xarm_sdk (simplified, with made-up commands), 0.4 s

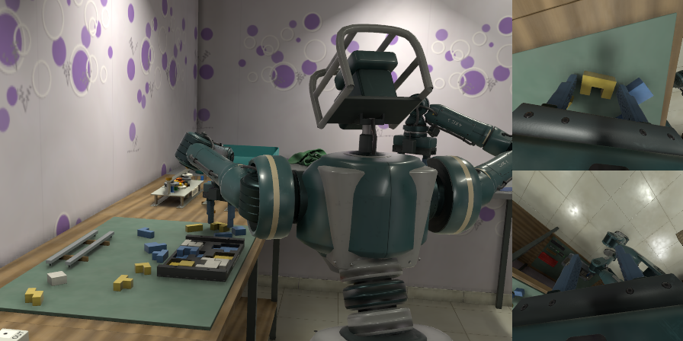R 342 -271 221, -1 0 -100, -78 -62 0, 57. L 607 233 36, 0 0 -100, -71 -71 0, 67. Base. Camera -1118 485 499, 96 -20 -17, -20 -98 3
right.set_servo_cartesian([341.5, -271.0, 220.8, 179.7, 0.3, -51.3])
right.set_gripper_position(443)
left.set_servo_cartesian([607.4, 232.9, 36.1, 179.9, -0.1, -45.0])
left.set_gripper_position(514)
base.move(0.0, 0.0, 0.0)

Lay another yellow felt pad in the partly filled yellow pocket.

right.set_servo_cartesian([341.4, -271.1, 220.8, 179.7, 0.3, -51.3])
left.set_servo_cartesian([607.6, 232.6, 33.5, 180.5, -0.2, -45.1])
left.set_gripper_position(298)
base.move(0.1, 0.0, 0.0)
